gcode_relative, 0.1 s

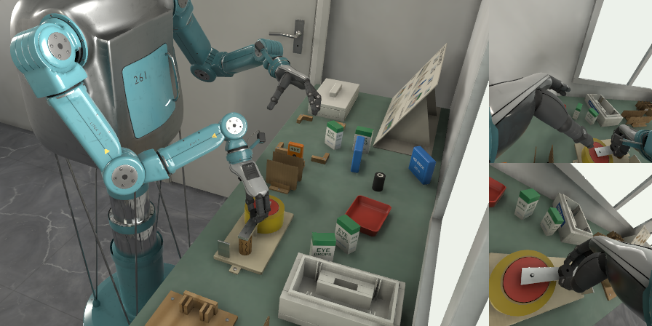R 441 -66 91, 0 0 -100, 76 -65 0, 24, tips 15 27 124, 24 67 125, 6 66 125. L 450 163 282, 15 -83 -53, -99 -12 -10, 96, tips 15 12 123, 21 -106 124, 4 -106 125. Base. Camera 759 -916 846, -32 77 -56, 92 39 2

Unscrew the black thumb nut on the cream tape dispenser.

T1 G91 G1 X0.0 Y0.0 Z0.0 A0.0 B0.0 C11.3 S8.5
